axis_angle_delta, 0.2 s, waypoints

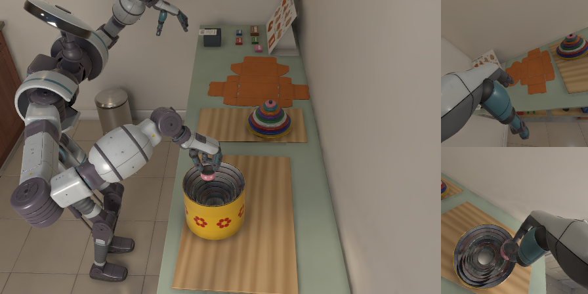R 661 -397 332, 0 3 -100, 100 3 0, 12, tips 22 38 153, 23 85 154, 9 56 78. L 404 555 370, 0 1 -100, -92 -38 0, 119, tips 21 14 152, 30 -130 154, 6 -130 154. Base. Camera 796 -1473 1373, -6 75 -66, 100 6 -2

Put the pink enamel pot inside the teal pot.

right position: 0.9 2.8 -1.2; rotation: 0.32 0.02 0.95 1.6; gripper: 0.0; thumb: 0.1 0.6 -0.2; index: 0.1 -0.6 -0.1; middle: 0.0 -0.1 0.0
left position: 0.0 -0.1 0.0; rotation: -0.60 -0.79 -0.13 0.1
base: 0.0 0.0 0.0
